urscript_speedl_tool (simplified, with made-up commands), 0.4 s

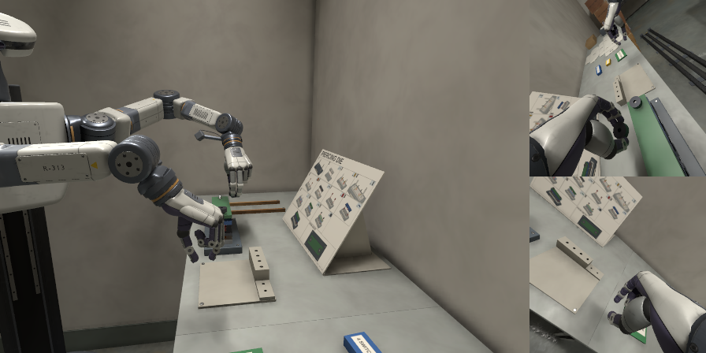R -117 284 584, 1 100 0, 97 -1 23, 8, tips 15 30 124, 15 63 125, 7 43 74, -10 40 66, -22 39 59. L -96 269 992, 0 100 0, -33 0 94, 25, tips 15 -26 124, 24 -65 125, 6 -66 125, -10 -43 56, -22 -42 52. Base. Camera 1209, 0 22 98, 100 0 0

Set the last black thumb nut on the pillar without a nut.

right: speedl(in_tool([0.000, 0.000, 0.000, 0.00, 0.00, 0.00]), a=5)
right: rq_move(233)
right: set_thumb([0.000, 0.000, 0.000])
right: set_index([0.000, 0.000, 0.000])
right: set_middle([0.000, 0.000, 0.000])
right: set_ring([0.000, 0.000, 0.000])
right: set_little([0.000, 0.000, 0.000])
left: speedl(in_tool([0.045, 0.192, 0.006, 0.00, 0.00, 0.00]), a=5)
left: rq_move(229)
left: set_thumb([0.000, 0.000, 0.000])
left: set_index([0.000, 0.000, 0.000])
left: set_middle([0.000, 0.000, 0.000])
left: set_ring([0.000, 0.000, 0.000])
left: set_little([0.000, 0.000, 0.000])
set_base([0.000, 0.000, 0.000])
